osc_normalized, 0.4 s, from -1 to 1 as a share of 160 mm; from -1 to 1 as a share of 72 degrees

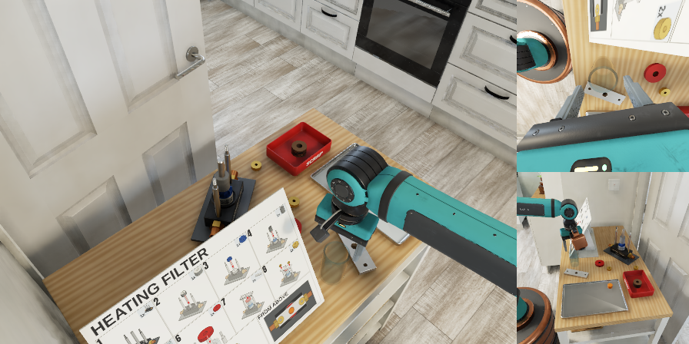R 496 145 125, 0 0 -100, 87 49 0, 72. Camera 154 507 893, 59 -30 -75, -45 -89 0

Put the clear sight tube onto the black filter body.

[0.001, 0.005, -0.190, 0.000, 0.000, 0.000, -0.31]
